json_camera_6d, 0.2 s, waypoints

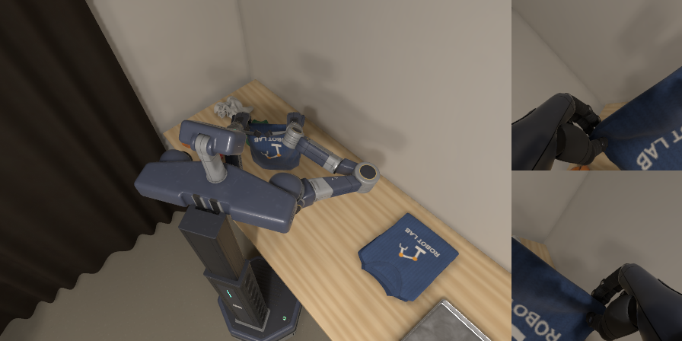R 166 -197 1512, 16 19 97, 4 -98 19, 6, tips 14 34 124, 22 55 126, 4 56 125, -13 49 122, -27 50 109. L -35 -203 1551, 19 20 96, -11 98 -18, 4, tips 17 -39 124, 21 -60 125, 4 -55 126, -13 -52 121, -27 -53 109. Base. Camera 1516, -13 -59 -80
{"right": {"position": [0.166, -0.197, 1.512], "rotation": [-0.986, -0.012, 0.164, 0.043, -0.981, 0.189], "gripper": 0.006, "thumb": [0.014, 0.034, 0.124], "index": [0.022, 0.055, 0.126], "middle": [0.004, 0.056, 0.125], "ring": [-0.013, 0.049, 0.122], "little": [-0.027, 0.050, 0.109]}, "left": {"position": [-0.035, -0.203, 1.551], "rotation": [0.976, 0.069, -0.207, -0.108, 0.977, -0.185], "gripper": 0.004, "thumb": [0.017, -0.039, 0.124], "index": [0.021, -0.060, 0.125], "middle": [0.004, -0.055, 0.126], "ring": [-0.013, -0.052, 0.121], "little": [-0.027, -0.053, 0.109]}, "base": [0.000, 0.000, 0.000]}

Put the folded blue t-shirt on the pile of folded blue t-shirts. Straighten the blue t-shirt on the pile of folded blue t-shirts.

{"right": {"position": [0.161, -0.190, 1.504], "rotation": [-0.971, -0.085, 0.224, 0.126, -0.976, 0.177], "gripper": 0.000, "thumb": [0.016, 0.044, 0.121], "index": [0.020, 0.048, 0.124], "middle": [0.004, 0.052, 0.124], "ring": [-0.012, 0.049, 0.121], "little": [-0.027, 0.050, 0.109]}, "left": {"position": [-0.035, -0.212, 1.554], "rotation": [0.954, 0.144, -0.261, -0.189, 0.969, -0.156], "gripper": 0.000, "thumb": [0.016, -0.050, 0.120], "index": [0.021, -0.055, 0.123], "middle": [0.004, -0.050, 0.123], "ring": [-0.013, -0.052, 0.121], "little": [-0.027, -0.054, 0.109]}, "base": [0.000, 0.000, 0.000]}
